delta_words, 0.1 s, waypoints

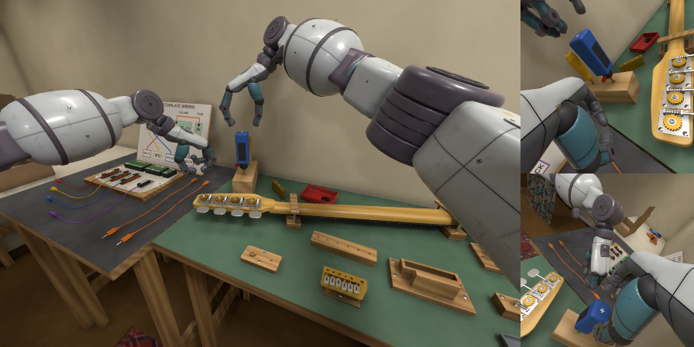R -55 132 665, 0 100 -1, -100 0 8, 59, tips 21 18 153, 30 98 155, 6 98 155. L -211 300 628, 1 100 1, -82 1 -57, 2, tips 24 -42 133, 27 -75 135, 9 -54 93. Base. Head -1 26. Camera 398, 0 44 90, 100 0 0

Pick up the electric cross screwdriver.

R away 1 cw 1 open 1t500500500i500500500m500500500 L right 0 close 1t500500500i500500500m500500500 B500500500 E501500
